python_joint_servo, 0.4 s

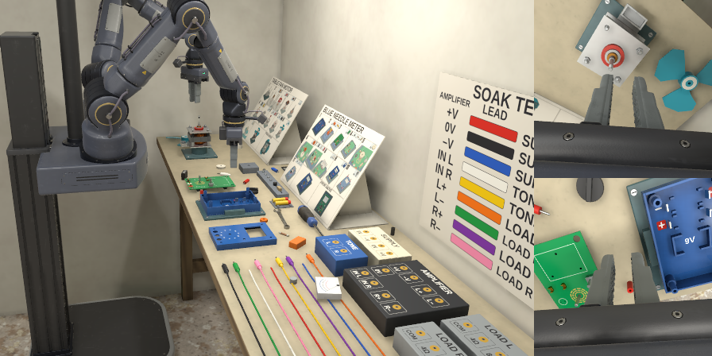R joints -4 40 6 110 -38 40 52, 433 -148 115, 0 0 -100, -21 -98 0, 16. L joints 42 17 34 110 -35 58 -140, 395 332 220, 0 1 -100, -51 86 0, 19. Torso joints 576. Base. Camera 44 -1730 646, 28 90 -34, 96 -29 3
right.servo_j([-0.064, 0.693, 0.102, 1.912, -0.667, 0.707, 0.907])
right.gripper.move(0.016)
left.servo_j([0.733, 0.290, 0.587, 1.911, -0.612, 1.012, -2.444])
left.gripper.move(0.019)
torso.move(0.576)
base.move(0.000, 0.000, 0.000)

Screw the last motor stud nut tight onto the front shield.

right.servo_j([-0.065, 0.692, 0.102, 1.913, -0.667, 0.706, 0.908])
left.servo_j([0.553, 0.424, 0.519, 1.858, -0.681, 1.001, -1.974])
